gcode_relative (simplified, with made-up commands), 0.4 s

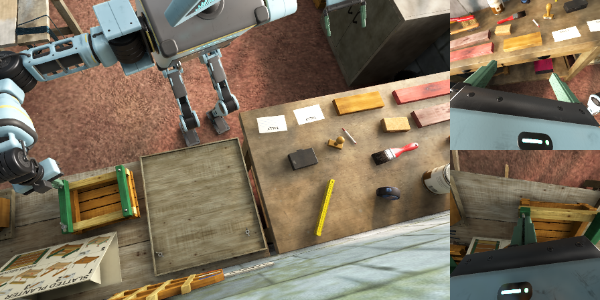R 356 -623 131, 0 -1 -100, -13 99 -1, 2. L 254 521 183, 81 -11 -58, -39 -84 -39, 110. Base. Camera 730 -250 964, -28 17 -94, 44 90 3

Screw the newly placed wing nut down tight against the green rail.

T1 G91 G1 X0.9 Y0.4 Z3.9 A-0.2 B0.0 C-0.4 S0.3
